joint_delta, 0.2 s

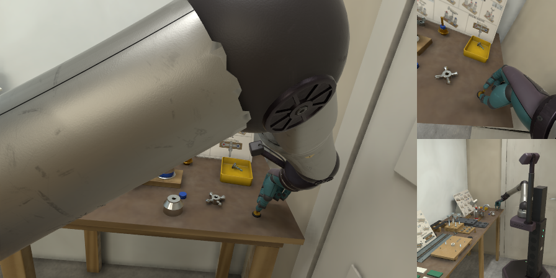R joints 62 58 37 74 12 36 -52, 602 -295 39, 2 26 -96, 100 5 4, 7, tips 15 31 124, 16 61 125, 6 44 74, -10 40 66, -21 39 60. Torso joints 604. Base. Camera 35 -284 407, 90 23 -36, 29 -95 12

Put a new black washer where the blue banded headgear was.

R500499500499500500501500t500500501i500501500m500500500r500500501l500499500
